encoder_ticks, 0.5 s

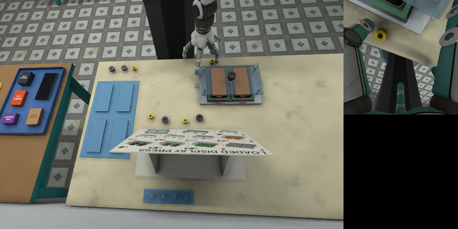R joints -33 34 141 0 5 154, 313 168 28, 0 0 -100, -51 -86 0, 143, tips 0 -80 147, 109 -35 133, 46 64 147, -47 65 147, -113 -36 129. Torso joints 780. Base. Camera 928 114 739, -39 -10 -92, -3 99 -10
1668,2431,3655,2053,2105,3795,143,0,-80,147,109,-35,133,46,64,147,-47,65,147,-113,-36,129,780,0,0,2048

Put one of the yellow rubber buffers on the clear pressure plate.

1667,2458,3645,2055,2088,3793,144,0,-80,147,112,-36,129,47,64,147,-47,65,147,-113,-36,129,780,0,0,2048
